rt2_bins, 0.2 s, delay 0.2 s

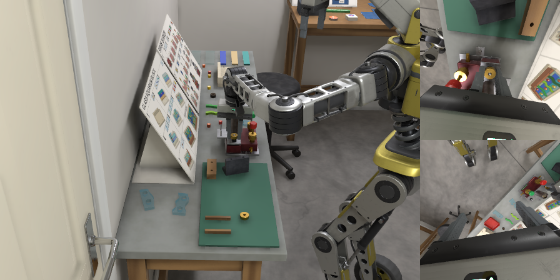R 339 36 363, 0 0 -100, 0 100 0, 110. L 412 361 72, 0 0 -100, 86 52 0, 23. Camera -366 1484 889, 53 -67 -52, -78 -62 1

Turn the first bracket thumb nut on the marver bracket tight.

0 128 128 128 128 128 128 0 128 128 128 128 128 46 255
